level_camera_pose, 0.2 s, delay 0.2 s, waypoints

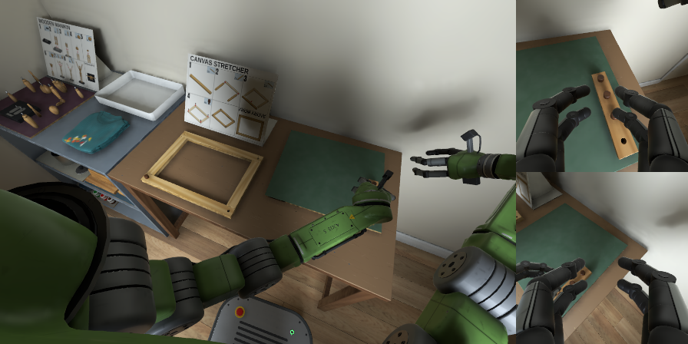R 517 530 426, -27 71 65, 92 0 38, 46, tips 18 -31 147, 18 31 146, -18 31 146, -18 -31 146. L 388 636 382, 47 66 58, 77 1 -64, 34, tips 18 25 147, 18 -25 146, -18 -24 146, -18 24 146. Base. Head 18 54. Camera 725, 0 81 59, 100 0 0
R629633356473571565592500538046t500500500i500500500m500500500r500500500 L597659346547566558577501436034t500500500i500500500m500500500r500500500 B500500500 E500500

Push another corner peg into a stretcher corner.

R629633357473571565592500538045t500499500 L603663342548566558577501436034m500501500 B500500499 E499500
